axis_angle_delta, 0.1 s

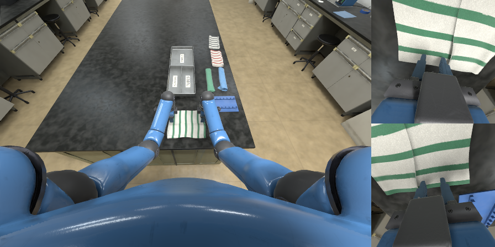R 584 -123 804, 0 0 -100, 100 0 0, 36. L 582 101 804, -1 0 -100, -100 -1 1, 36. Base. Head 0 60. Camera 97 0 1569, 50 0 -87, 0 -100 0

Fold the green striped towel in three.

right position: 1.5 -0.1 0.4; rotation: -0.01 -1.00 -0.04 0.3
left position: 1.5 0.1 0.4; rotation: -0.03 -1.00 -0.01 0.3
base: 0.0 0.0 0.0
